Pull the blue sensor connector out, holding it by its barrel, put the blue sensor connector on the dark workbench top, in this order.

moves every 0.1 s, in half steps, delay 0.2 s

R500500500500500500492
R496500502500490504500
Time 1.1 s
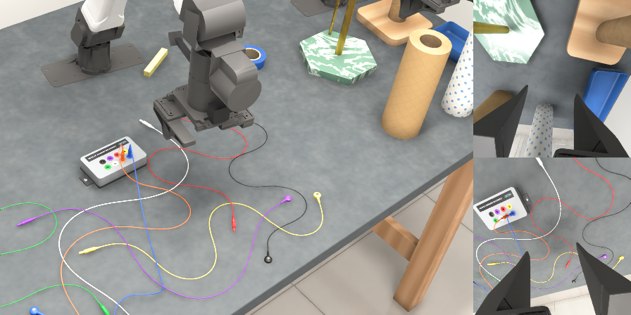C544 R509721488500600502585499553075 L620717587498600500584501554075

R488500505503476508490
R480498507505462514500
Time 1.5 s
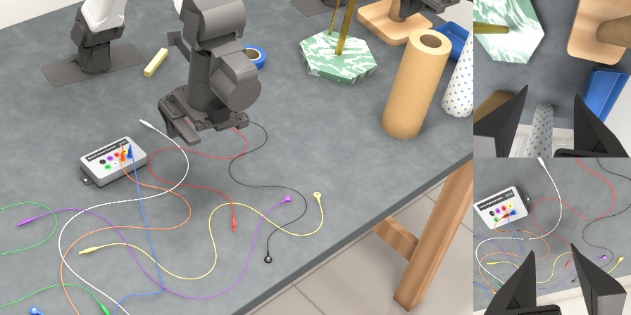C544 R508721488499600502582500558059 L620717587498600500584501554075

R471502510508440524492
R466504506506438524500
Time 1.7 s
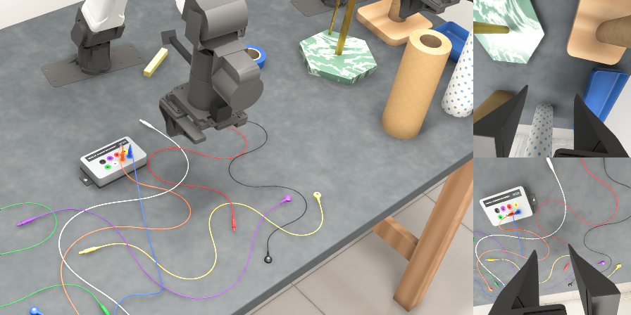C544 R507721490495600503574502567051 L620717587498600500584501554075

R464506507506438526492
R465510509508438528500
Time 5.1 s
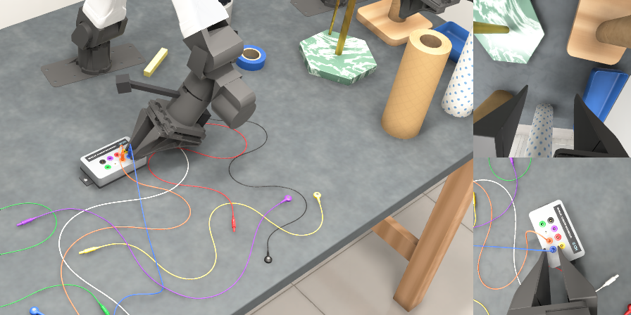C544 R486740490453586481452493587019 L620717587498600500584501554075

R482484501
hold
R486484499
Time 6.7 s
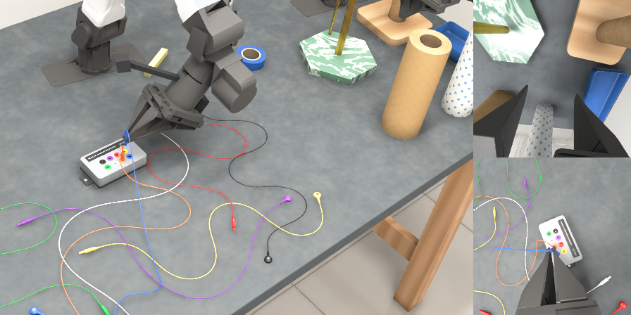C544 R484730488449583477451494587005 L620717587498600500584501554075

hold
R514482495495510486500
R530482498494520474500
R544484501493530462500
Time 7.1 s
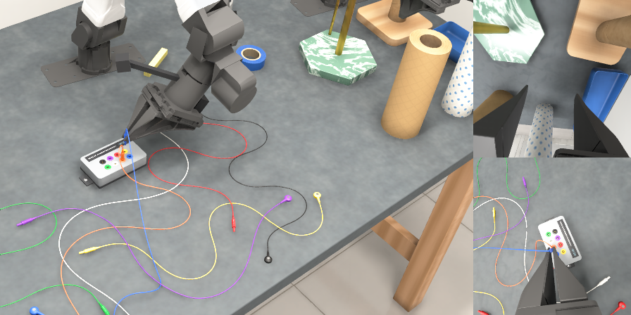C544 R484730488449583477451494587005 L620717587498600500584501554075

R553490508495536454500
R553498516497540452500
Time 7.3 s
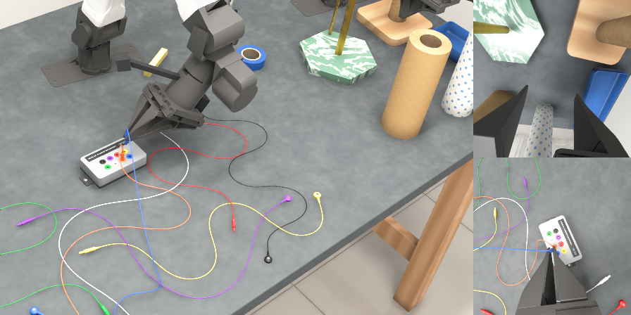C544 R485728488452585477453498588005 L620717587498600500584501554075

R554504520500542450500
R556506522500544450500
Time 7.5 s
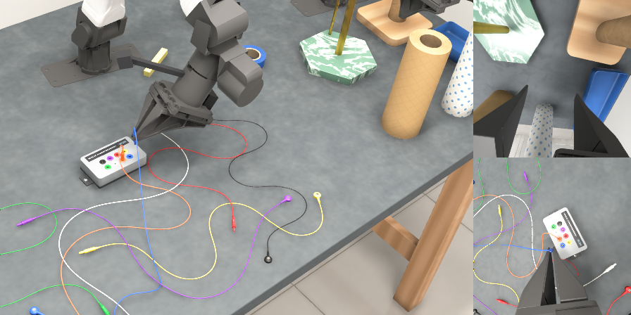C544 R488727487457588477458503591005 L620717587498600500584501554075

R558506520498544448500
R561506518498544446500
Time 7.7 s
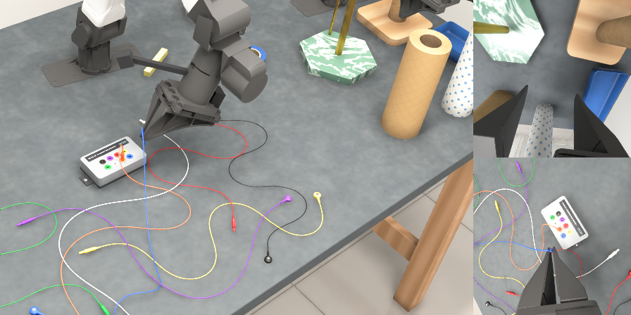C544 R493728489466592481468508594005 L620717587498600500584501554075

R565506513496544444500
R567506509494544442500
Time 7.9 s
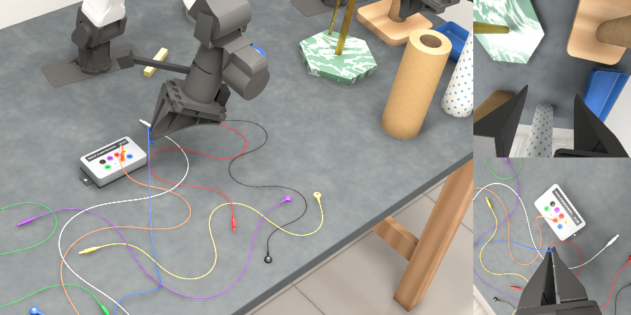C544 R496729490474595484477510597005 L620717587498600500584501554075

R569506505492544442500
R569510505492544442500
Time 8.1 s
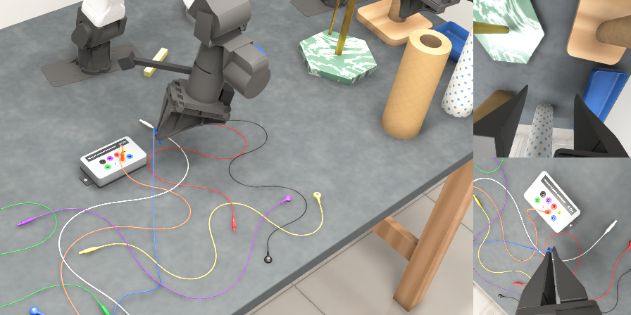C544 R498730492480597486485511598005 L620717587498600500584501554075

R563518508494544442500
R559526508496544444500
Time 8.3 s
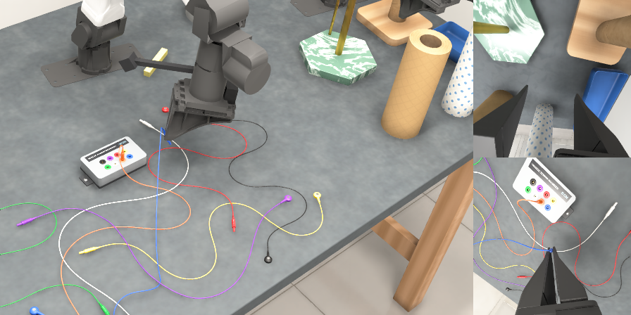C544 R502731492490599486495513599005 L620717587498600500584501554075

R556528504496544444500
R556530500496544444500
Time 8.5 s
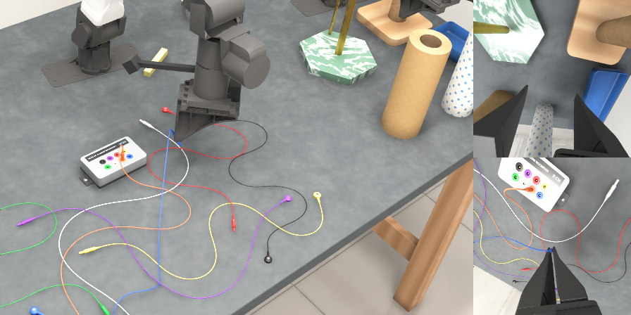C544 R506732493500599485506515599005 L620717587498600500584501554075

R556530496494544442500
R552530492494544442500
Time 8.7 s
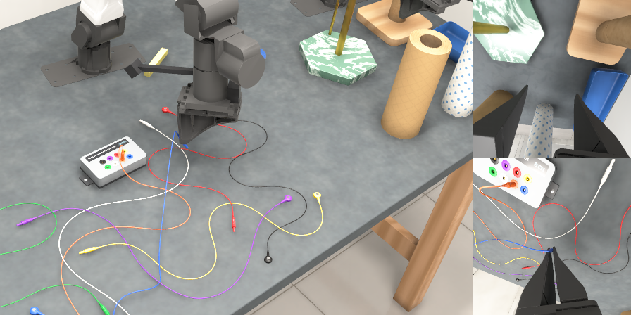C544 R509735494511598484519513597005 L620717587498600500584501554075

R547530491492542442500
R541528487492542440500
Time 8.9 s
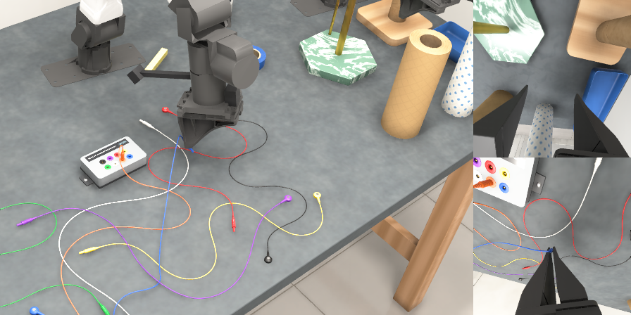C544 R512738495520596483529511595005 L620717587498600500584501554075

R539526487492540440500
R533528488495534452500
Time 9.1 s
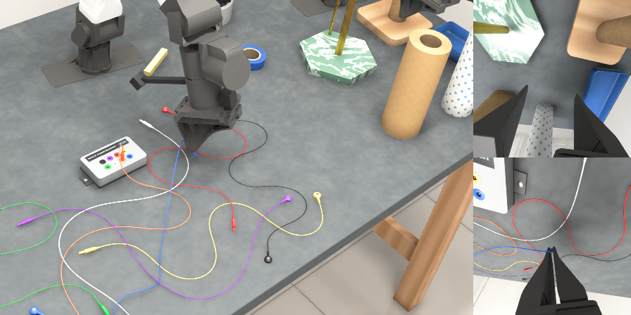C544 R513742496528594480539508592005 L620717587498600500584501554075

R531528486495524464500
R531520484
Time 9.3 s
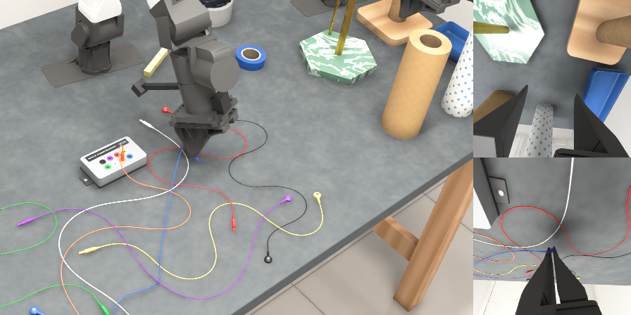C544 R514746496536590477548503588005 L620717587498600500584501554075

R523520488
R516520495501504490500
